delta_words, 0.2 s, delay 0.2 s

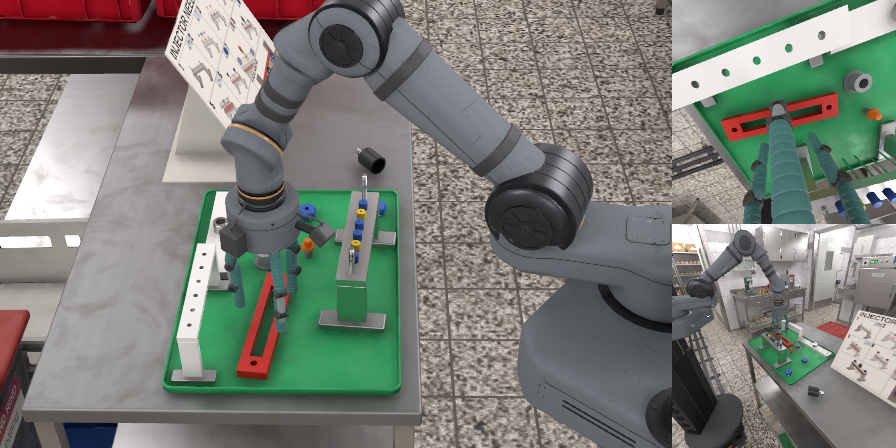R -125 1034 1082, -1 100 1, -35 -1 94, 78. Camera 1090, -2 63 77, 100 3 0

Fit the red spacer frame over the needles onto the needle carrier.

R down 36 near 1 tipaway 0
